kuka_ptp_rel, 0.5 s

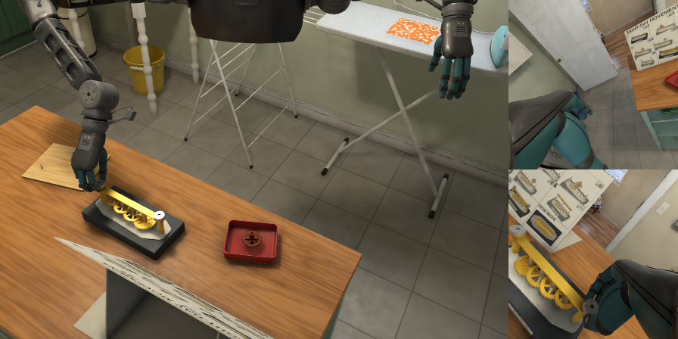R joints 97 74 -123 118 -142 53 -98, 502 -357 103, 0 1 -100, 97 -26 0, 21, tips 14 29 124, 24 65 125, 6 65 125, -10 40 65. L joints 55 121 -44 128 103 -55 17, 381 467 377, 0 0 -100, -100 0 0, 96, tips 15 12 123, 21 -106 124, 4 -106 125, -13 -107 122. Torso joints 496. Base. Camera 1291 44 906, -73 0 -68, -3 100 3

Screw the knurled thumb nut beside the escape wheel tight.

R: PTP_REL {A1 -5.27, A2 -18.27, A3 7.71, A4 -11.68, A5 19.18, A6 36.51, A7 49.14}
R: GRIP(3.0)
R: SET_thumb({thumb_x 1.4, thumb_y 8.4, thumb_z -3.4})
R: SET_index({index_x -1.3, index_y -6.2, index_z -1.4})
R: SET_middle({middle_x -0.2, middle_y -5.8, middle_z -1.5})
R: SET_ring({ring_x 0.0, ring_y -0.7, ring_z -3.7})
L: PTP_REL {A1 0.00, A2 -0.05, A3 0.18, A4 -0.02, A5 0.07, A6 -0.15, A7 0.06}
SET_torso({t1 -1.1})
